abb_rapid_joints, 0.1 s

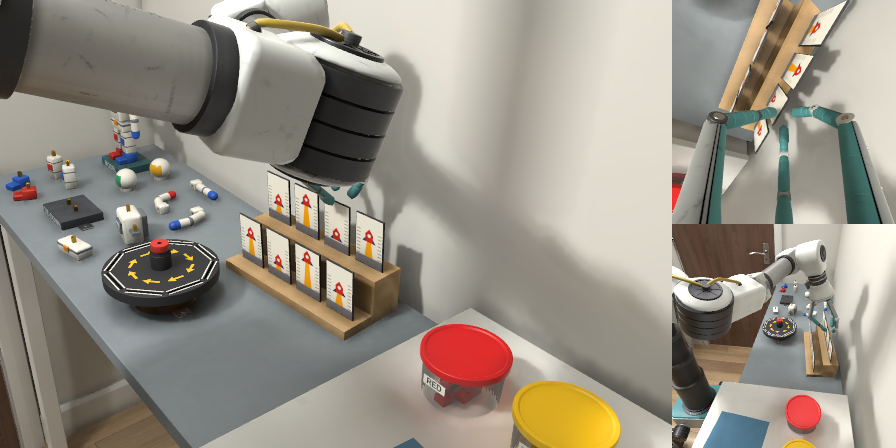R joints 70 20 -81 87 53 -84 67, 702 -22 177, 32 -1 -95, 95 -1 32, 25, tips 0 -19 200, 16 10 200, -16 9 200. Torso joints 474. Base. Camera 28 -644 583, 65 61 -45, 69 -72 4
MoveAbsJ [69.5,19.8,-80.5,87.2,52.9,-83.8,67.2], vmax, fine, tool0;
g_MoveTo 24.7;
Set_thumb [0.0,-18.7,199.5];
Set_index [15.9,9.5,199.6];
Set_middle [-16.5,9.4,199.8];
Set_torso [474.4];
Set_base [0.0,0.0,0.0];

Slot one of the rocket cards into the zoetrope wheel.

MoveAbsJ [68.2,19.4,-81.1,85.8,51.8,-82.2,66.8], vmax, fine, tool0;
g_MoveTo 14.6;
Set_thumb [0.0,-14.3,199.6];
Set_index [12.2,6.8,199.6];
Set_middle [-11.9,6.7,199.8];
